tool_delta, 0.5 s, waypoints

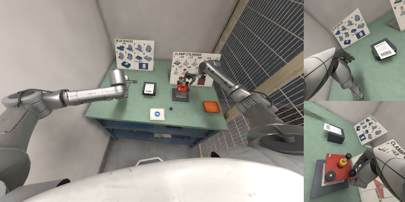R 307 616 633, 0 100 -1, -75 1 67, 17, tips 15 28 134, 16 75 136, 7 47 77, -10 43 69. L -173 547 493, 0 100 0, 16 0 -99, 104, tips 9 10 133, 25 -112 135, 6 -113 135, -11 -113 131. Base. Camera 755, 0 82 58, 100 0 0

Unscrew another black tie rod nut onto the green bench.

R502500500499500620501t500500500i500500500m499500502r500500501 L499500500500500500500
